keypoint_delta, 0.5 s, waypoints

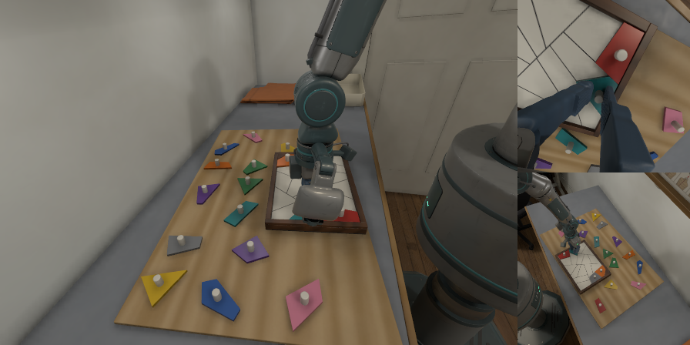R 82 383 370, -1 100 -3, -3 -3 -100, 19. Base. Camera 428, -5 59 81, 100 8 0

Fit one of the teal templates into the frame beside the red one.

R499477498501500500500500500 B500500500
